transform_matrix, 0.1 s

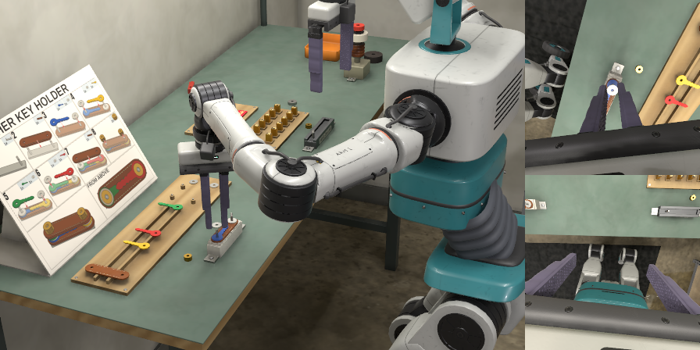R 304 27 266, 0 0 -100, 0 -100 0, 128. L 377 380 74, 0 0 -100, 80 60 0, 19. Base. Camera -460 1591 963, 45 -75 -47, -86 -50 -3
right matrix: 1.000 -0.001 0.000 0.304 -0.001 -1.000 0.000 0.027 0.000 0.000 -1.000 0.266; gripper: 0.128
left matrix: -0.598 0.801 0.003 0.377 0.801 0.598 0.002 0.380 0.000 0.004 -1.000 0.074; gripper: 0.019
base: 0.000 0.000 0.000

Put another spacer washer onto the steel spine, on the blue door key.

left matrix: -0.597 0.802 0.003 0.378 0.802 0.597 0.002 0.380 -0.001 0.004 -1.000 0.071; gripper: 0.014
